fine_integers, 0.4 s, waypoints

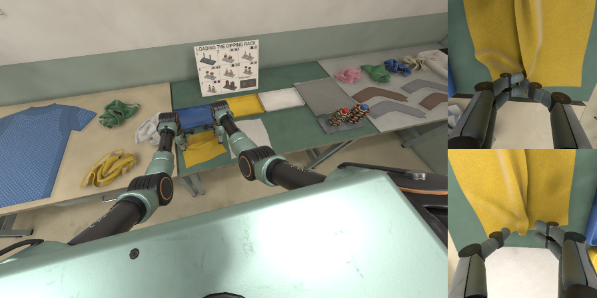R 585 -94 41, 1 5 -100, 100 1 1, 40, tips 0 -29 146, 12 28 146, -12 28 146. L 579 102 35, 2 -5 -100, -100 -1 -2, 0, tips 0 5 142, 12 -6 144, -12 -6 144. Base. Camera 119 -15 769, 47 -11 -88, -23 -97 0
58462,-9384,4108,-21870,-22092,-659,3969,0,-2901,14559,1151,2760,14636,-1152,2797,14649,57915,10158,3483,22118,-21969,758,0,0,504,14203,1152,-604,14398,-1151,-581,14421,0,0,0

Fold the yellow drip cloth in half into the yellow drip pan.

58527,-7980,3034,-21944,-21958,-619,3977,0,-2956,14545,1152,2809,14619,-1152,2842,14677,57917,10159,3479,22120,-21971,758,0,0,-1901,12572,1152,1331,13388,-1152,1406,13361,16,-2,0
